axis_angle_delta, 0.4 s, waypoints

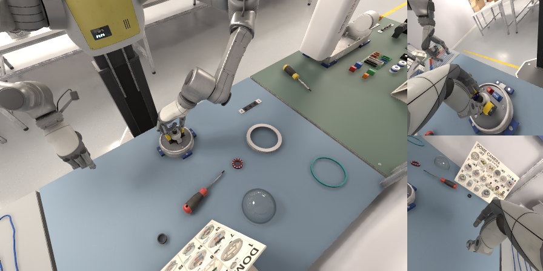R 516 -296 144, 0 1 -100, 100 0 0, 22, tips 14 24 134, 16 77 135, 7 47 80, -11 43 71. L 536 -4 95, 0 0 -100, 35 94 0, 30, tips 15 -28 134, 25 -73 135, 7 -74 135, -11 -44 71. Base. Camera 1004 -169 705, -50 31 -81, 58 81 -4

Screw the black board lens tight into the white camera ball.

right position: 0.0 0.0 0.0; gripper: 2.2; thumb: 0.0 0.0 0.0; index: 0.0 0.0 0.0; middle: 0.0 0.0 0.0; ring: 0.0 0.0 0.0
left position: 0.1 0.0 0.0; rotation: -0.62 -0.76 -0.22 0.4; gripper: 2.3; thumb: 0.1 -0.4 0.0; index: 0.0 0.4 0.0; middle: 0.0 0.4 0.0; ring: 0.0 0.0 0.0
base: 0.0 0.0 0.0
